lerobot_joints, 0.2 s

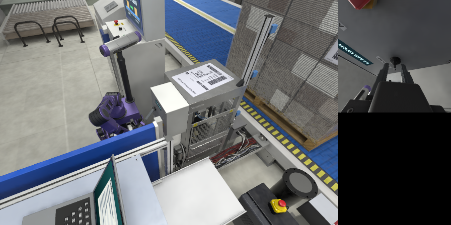R joints 23 60 31 136 58 81 -56, 199 247 1024, -45 83 34, -57 3 -82, 30. Torso joints 120. Camera 1112 -32 2004, -62 29 -73, 43 90 0
{"j1.pos": 23.4, "j2.pos": 59.7, "j3.pos": 31.1, "j4.pos": 136.1, "j5.pos": 58.2, "j6.pos": 81.4, "j7.pos": -56.3, "grip.pos": 38, "t1.pos": 119.8}

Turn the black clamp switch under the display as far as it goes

{"j1.pos": 25.3, "j2.pos": 60.3, "j3.pos": 28.5, "j4.pos": 133.6, "j5.pos": 54.1, "j6.pos": 84.1, "j7.pos": -54.6, "grip.pos": 38, "t1.pos": 119.9}
